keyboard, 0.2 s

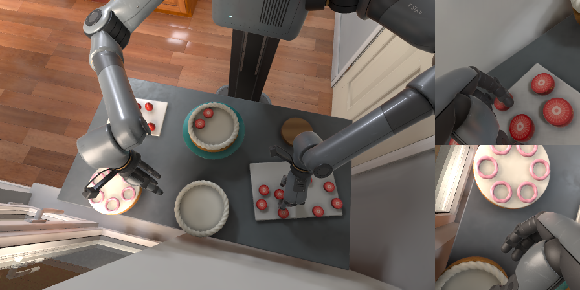R -181 626 88, 62 68 -40, -56 74 37, 46, tips 17 16 123, 26 78 125, 6 78 125, -15 78 121. L 220 752 83, 0 100 0, 8 0 100, 33, tips 17 -12 123, 27 -80 125, 6 -44 75, -13 -40 67. Base. Camera 1614, 0 95 33, 100 0 0

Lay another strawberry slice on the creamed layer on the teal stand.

R> x1 L> f11 x6 thumb 0 -1 0 index 0 2 0
